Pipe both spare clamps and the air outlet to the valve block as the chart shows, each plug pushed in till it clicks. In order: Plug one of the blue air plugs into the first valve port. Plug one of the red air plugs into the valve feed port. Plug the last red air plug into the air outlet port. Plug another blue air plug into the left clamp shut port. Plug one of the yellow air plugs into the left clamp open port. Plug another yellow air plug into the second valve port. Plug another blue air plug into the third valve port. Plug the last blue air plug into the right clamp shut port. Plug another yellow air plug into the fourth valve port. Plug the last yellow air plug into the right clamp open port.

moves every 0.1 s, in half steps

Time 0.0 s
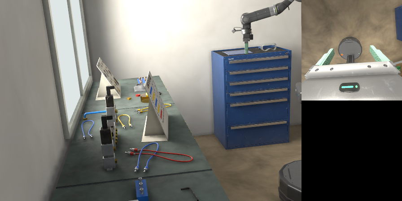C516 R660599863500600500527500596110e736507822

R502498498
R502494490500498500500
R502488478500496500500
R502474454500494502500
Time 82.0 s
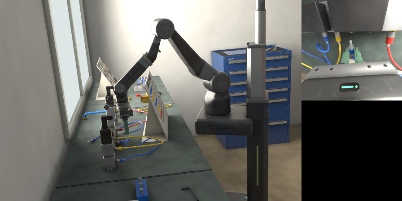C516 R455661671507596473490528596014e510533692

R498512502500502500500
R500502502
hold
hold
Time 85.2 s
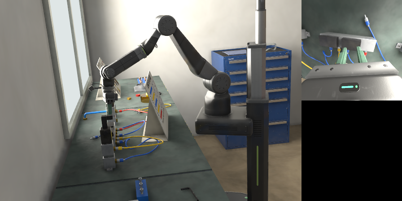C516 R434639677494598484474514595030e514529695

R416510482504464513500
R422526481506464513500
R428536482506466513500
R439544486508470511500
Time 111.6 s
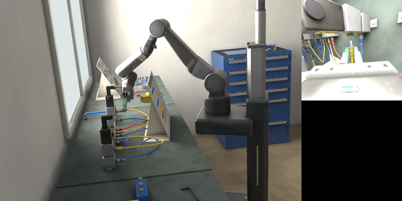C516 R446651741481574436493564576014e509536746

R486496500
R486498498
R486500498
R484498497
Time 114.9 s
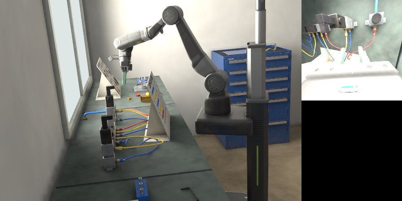C516 R449616761489594468492531595040e527519737

hold
R502498498
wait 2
R503500496
hold
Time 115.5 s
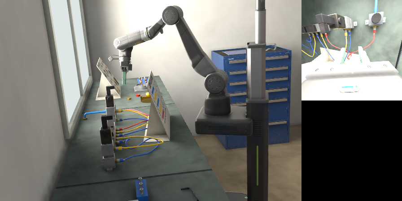C516 R449616761489594468492531595040e527519737

hold
hold
hold
hold
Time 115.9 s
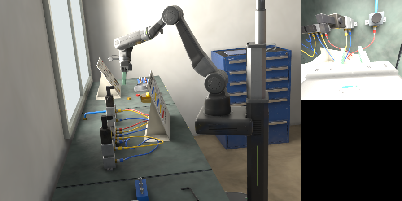C516 R449616760489594468492531595040e527519737

hold
hold
hold
hold
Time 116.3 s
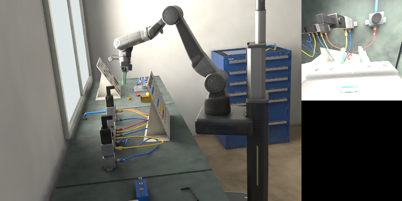C516 R449616760489594468492531595040e527519737

done
